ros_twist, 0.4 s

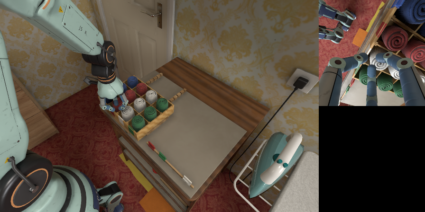R 271 195 138, 0 1 -100, 99 17 0, 18, tips 0 -17 147, 15 9 147, -15 9 147. Base. Camera 169 -284 684, 35 54 -77, 83 -56 -1

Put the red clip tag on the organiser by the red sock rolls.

twist: {linear: {x: 0.063, y: -0.227, z: -0.001}, angular: {x: 0.00, y: 0.01, z: -0.02}}
gripper: {position: 0.019}
thumb: {thumb_x: 0.000, thumb_y: 0.000, thumb_z: 0.000}
index: {index_x: 0.000, index_y: 0.000, index_z: 0.000}
middle: {middle_x: 0.000, middle_y: 0.000, middle_z: 0.000}
cmd_vel: {linear: {x: 0.000, y: 0.000}, angular: {z: 0.000}}
